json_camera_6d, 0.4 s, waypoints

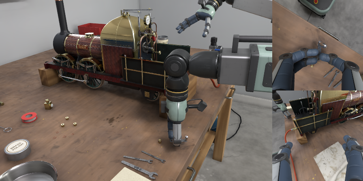R 253 -270 1061, -62 77 -16, -61 -34 71, 126, tips 0 -75 146, 12 74 147, -12 74 147. L 117 150 697, 4 90 43, -6 43 -90, 3, tips 0 12 131, 12 -7 130, -12 -8 130. Camera 463, -4 -90 -44
{"right": {"position": [0.253, -0.270, 1.061], "rotation": [-0.495, -0.540, -0.681, -0.612, -0.340, 0.714], "gripper": 0.126, "thumb": [0.000, -0.075, 0.146], "index": [0.012, 0.074, 0.147], "middle": [-0.012, 0.074, 0.147]}, "left": {"position": [0.117, 0.150, 0.697], "rotation": [0.997, -0.014, -0.074, -0.061, 0.434, -0.899], "gripper": 0.003, "thumb": [0.000, 0.012, 0.131], "index": [0.012, -0.007, 0.130], "middle": [-0.012, -0.008, 0.130]}}

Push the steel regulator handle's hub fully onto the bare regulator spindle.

{"right": {"position": [0.253, -0.270, 1.061], "rotation": [-0.495, -0.540, -0.681, -0.612, -0.340, 0.714], "gripper": 0.126, "thumb": [0.000, -0.075, 0.146], "index": [0.012, 0.074, 0.147], "middle": [-0.012, 0.074, 0.147]}, "left": {"position": [0.117, 0.166, 0.705], "rotation": [0.997, -0.013, -0.074, -0.061, 0.435, -0.899], "gripper": 0.000, "thumb": [0.000, 0.001, 0.123], "index": [0.012, 0.000, 0.127], "middle": [-0.012, 0.000, 0.126]}}
